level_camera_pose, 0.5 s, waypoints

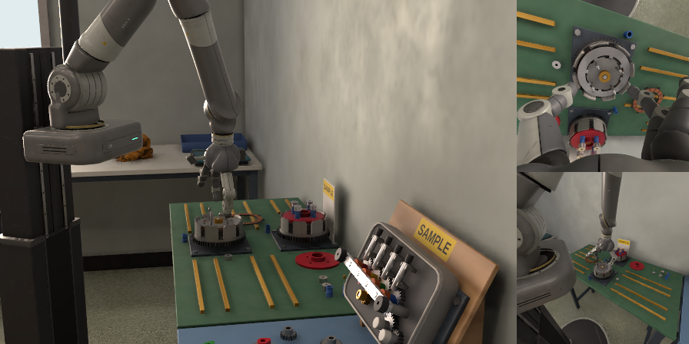R -106 460 1677, -4 99 13, -32 -13 94, 89, tips 0 -58 176, 30 124 157, 0 55 178, -30 124 157. Base. Camera 594, 0 22 98, 100 1 0
R473615669496599513468487594089t500500500i500500500m500500500r500500500 B500500500

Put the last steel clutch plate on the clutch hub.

R470613678499599514485486598090t500499500
